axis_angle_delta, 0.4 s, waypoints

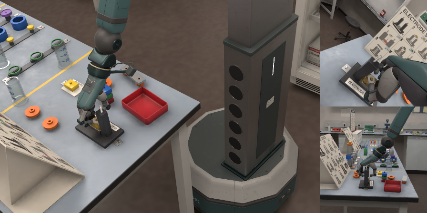R 4 643 905, 0 0 -100, -6 100 0, 19, tips 16 23 106, 17 71 108, 6 43 74. Base. Camera -850 1093 1826, 56 -46 -69, -70 -71 -10

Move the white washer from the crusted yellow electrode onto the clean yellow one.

position: -0.1 0.0 -0.5; rotation: 0.77 0.62 -0.15 0.2; gripper: 2.0; thumb: 0.0 0.0 0.0; index: 0.0 0.1 0.0; middle: 0.0 0.0 0.0
base: 0.0 0.0 0.0
